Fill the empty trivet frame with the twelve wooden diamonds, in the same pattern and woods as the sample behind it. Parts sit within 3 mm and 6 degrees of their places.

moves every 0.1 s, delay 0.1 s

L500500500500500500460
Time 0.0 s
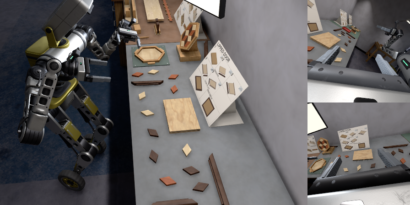C544 R452673482593529524525499403110e377709425 L465703585518507402408466481110e411757641

L503505496502499501460
L509512490505498501460
L516517482509497502474
L521518475513495503500
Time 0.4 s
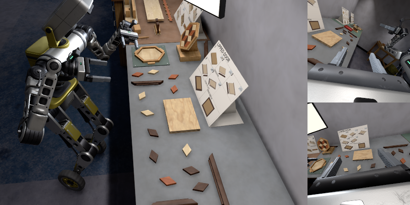C544 R452673482593529524525499403110e377709425 L468707582519512403409466478053e412757642

L524518469515494504500
L526518465515494504500
L527518463515494503500e540479505
L526517462515494503500e545479496
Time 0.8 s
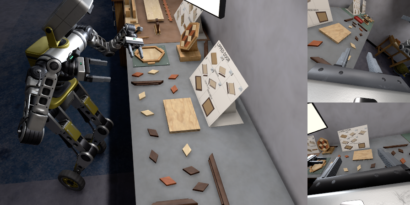C544 R452673482593529523525499403110e377709425 L478715568525534410413468463051e422750647

L524517460515494504500e547481485
L521518458515494504500e546485474
L518518457515493503500e543489463
L514518456515493503500e540491455
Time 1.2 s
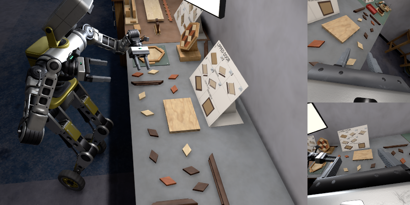C544 R452673482593529523525499403110e377709425 L488723550530555422418474449051e442742640

L511517455515494504500e535491450
L508518454515494504500
L505522455515494504500
L503528457515494503500
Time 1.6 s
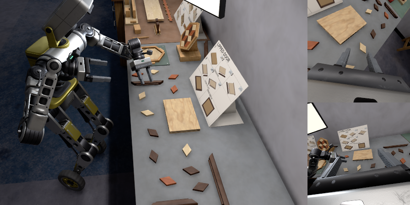C544 R452673482593529523525499403110e377709425 L492731530533573440424482437051e457738619

L502529460515494503500
L501527461515495504500
L500527466514495504500
L499528474512496503500e504487470
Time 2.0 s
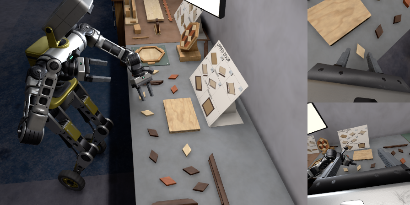C544 R452673482593529523525499403110e377709425 L493744513533586461430494429051e462734598

L499526485508497501500e502492484
L500522493504498500500
L499516497
hold
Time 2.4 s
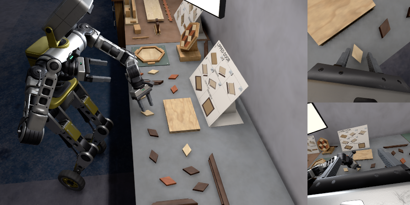C544 R452673482593529523525499403110e377709425 L492754507533590471433501425051e462731589

hold
hold
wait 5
L501507500500500501500
L501514500
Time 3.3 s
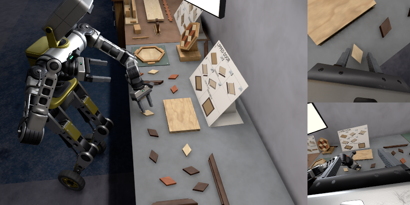C544 R452673482593529524525499403110e377709425 L492755507533590471433500425051e461732589

L501515501
L501511501
L500508500
hold
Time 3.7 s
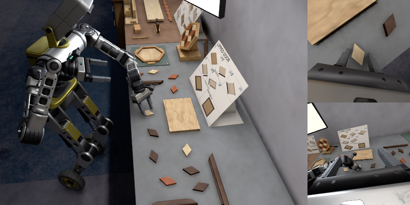C544 R452673482593529524525499403110e377709425 L493761507532590471433500425051e460734590

L500501500
L500500500500500500483
hold
hold
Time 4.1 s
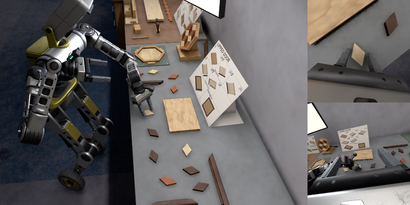C544 R452673482593529524525499403110e377709425 L493762507532590471433500425039e460734590

hold
hold
L500500500500500500494
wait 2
L501491502500496500500
L501482507500491500500
L502476517500487500500e509488508
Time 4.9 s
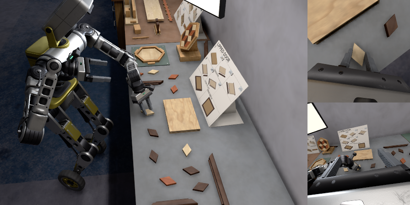C544 R452673482593529524525499403110e377709425 L493759508533590472437500423037e460734590

L504475529500484500500e514481519
L506476540500482500500e516475530
L506480547500482500500e514472538
L505488551500482500500e508479541
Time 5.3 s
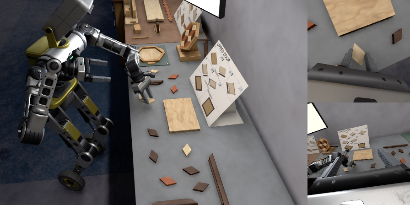C544 R452673482593529524525500403110e377709425 L495749522540590481457500410037e466726597

L505496553501482501500e501490540
L506501554501482501500e498490541
L506501554500482501500e495490541
L506500554500482500500
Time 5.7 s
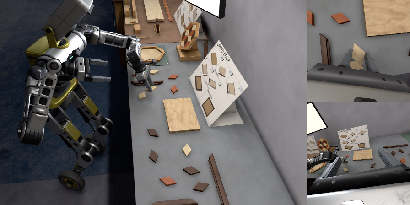C544 R452673482593529524525499403110e377709425 L498747545543590492483500401037e467719615

L506500554500482500500
L506501554501482500500
L505500554501483500500
L505500554500483500500
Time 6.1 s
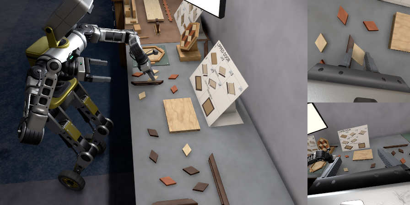C544 R452673482593529524525499403110e377709425 L501747569544590504510500401037e463717632

L505500554500482501500
L505500553500482501500
L505500553501482500500
L505500554501482500500
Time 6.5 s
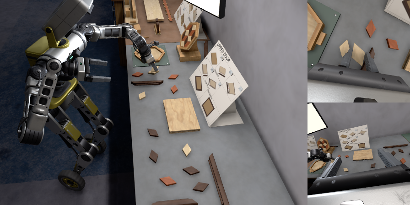C544 R452673482593529524525499403110e377709425 L503747592540590515536499407037e455714647

L506500554500482500500
L505500553500482500500
L504500553501483500500
L505500553501483500500
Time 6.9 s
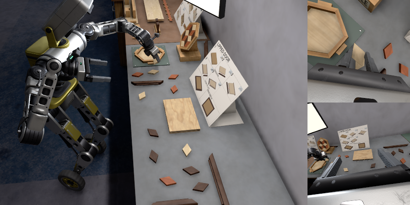C544 R452673482593529524525499403110e377709425 L506747616535590526560500420037e446710658

L505500553500482500500
L504504551500482500500
L504508549500482500500
L503512543500482500500
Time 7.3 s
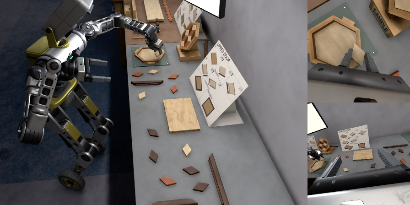C544 R452673482593529524525499403110e377709425 L508748639526590534579500439037e439705665

L502513536501483499500
L501512525501488499500
L501509516500492500500
L501505507
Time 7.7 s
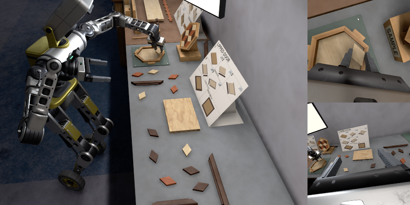C544 R452673482593529524525499403110e377709425 L509753653519590539591500458037e436704666

hold
L500500500501500500500
hold
hold
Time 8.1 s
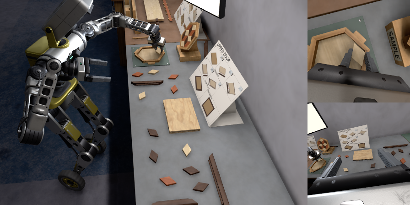C544 R452673482593529524525499403110e377709425 L509754654517590540592500460037e436704666

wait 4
L501502501
L502503503
L502503503
L501503501
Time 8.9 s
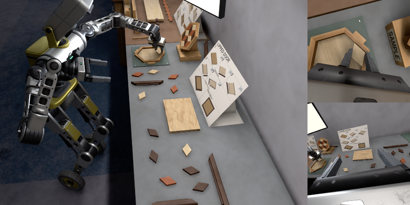C544 R452673482593529524525499403110e377709425 L510755654517590540592500460037e437705666

L500503499
L500504499
L500505500
L501504500500500500490
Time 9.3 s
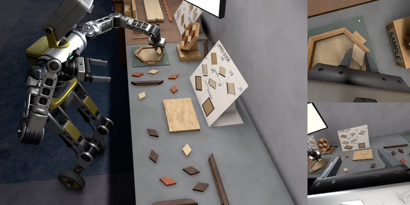C544 R452673482593529524525499403110e377709425 L510756654517590540592500460037e437705666

L501503500
L501502500500500500510
L500501501500500500506
hold
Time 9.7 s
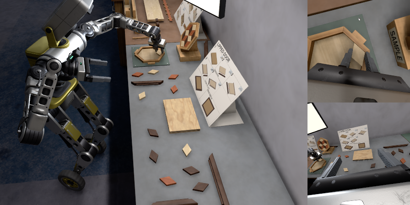C544 R452673482593529524525499403110e377709425 L511758654517590540592500460037e437706665

hold
hold
hold
hold
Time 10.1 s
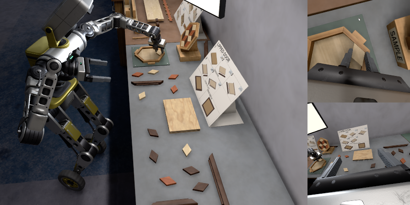C544 R452673482593529524525499403110e377709425 L511758654517590540592500460043e437706666

hold
hold
hold
R505511499500501502460 L500491497500502500508
R510522498500502505460 L499482493500503500500
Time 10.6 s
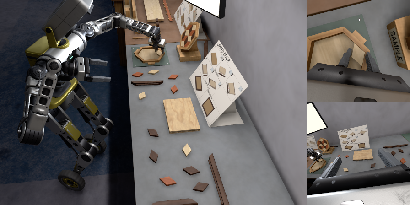C544 R452673482593529523525499403110e377709425 L510758654517590540591500460046e437706666

R516526498500504507460 L497476482499504500500
R520526497500505509480 L494476471499505500500
R523525496499505510500 L491484460500506500500
R524526496499505510500 L490493452500505500500e514506490
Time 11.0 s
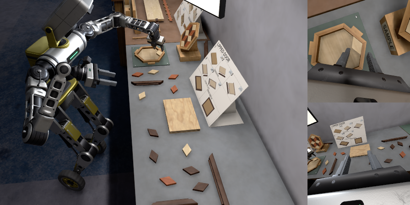C544 R460685481590540518519502402051e380712426 L508748645521590538588499453051e438704665

R524526496500505509500 L489498448499505501500
R524526496500505509500 L488500447499505501500
R524525495500505510500 L488501446500506501500
R524526496500505510500 L488501445500506500500e524507477
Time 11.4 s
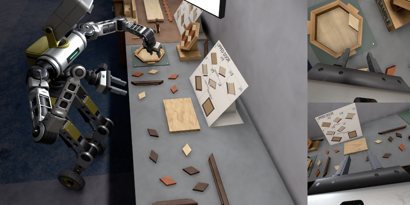C544 R470696479584553511511504401051e388714429 L503747622523590536584500446051e445708659

R524529496499505510500 L488501445499506500500e526498474
R522532496499505509500 L487500445499505501500e527492473
R520537496500505509500 L487500445499505501500e527489470
R519541496500505510500 L488500446500506500500e526488467
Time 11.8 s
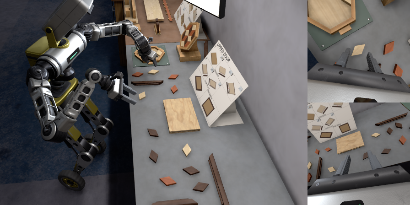C544 R480710477576565505503504400051e396716433 L497747598526591533579500439051e456709648

R519541497500505510500 L488500446499506500500e525485462
R519541498499505509500 L488501445499506501500e524480458
R519541497499505509500 L488502445499506501500e521479456
R518541496500505510500 L488505446499505501500e517480455
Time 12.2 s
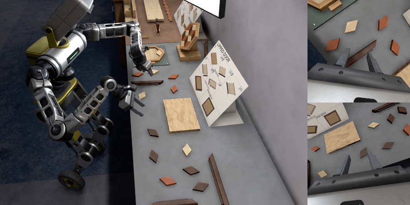C544 R489728475565576499494504400051e401721438 L491747574528591531573500432051e467702631

R518541497500505510500 L488512449499505501500e513481455
R518541497500505509500 L489519454499506500500e509484457
R516537497499505509500 L492520462499506500500e506495464
R514532497499505509500 L494518470499506500500e503502473
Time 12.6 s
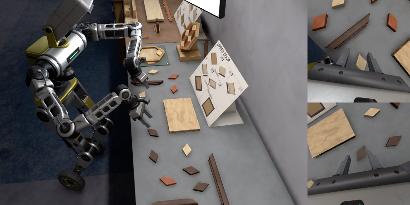C544 R497746473553585495486503401051e407724444 L486753553530591528568500426051e472694611

R510529498500504508500e509503510 L495517480499505501500e501508483
R506526499500503507500e508503511 L497514488499504500500
R503521500500503504500 L499512495500503500500
R501517501500502502500 L500510498
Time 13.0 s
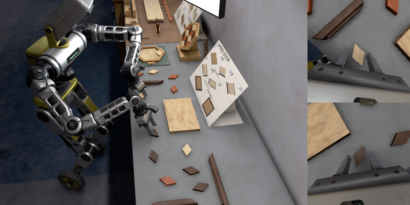C544 R501758473542590492481500402051e412726450 L484760545532591525563500422051e473696602

R500510499
hold
hold
hold
R500500500500500500482 L500500500500500500483
